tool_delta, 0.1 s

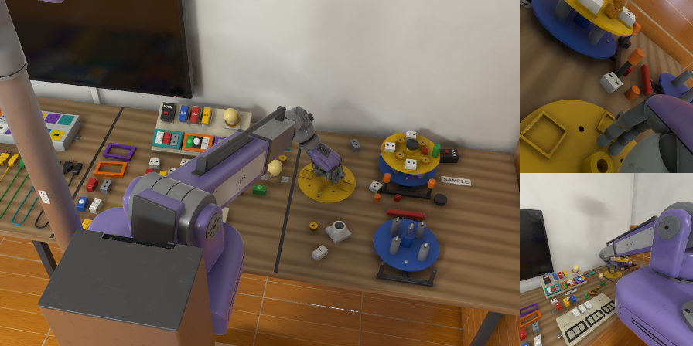R 206 1285 1224, 0 100 0, 91 0 -41, 41, tips 15 20 122, 24 76 123, 6 76 122, -9 32 78, -18 32 70. Base. Camera 1312, 0 72 69, 100 0 0

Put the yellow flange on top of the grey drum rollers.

R500500501500500500496t500504500i500497500m500497500r500500500l500500500 B500500500
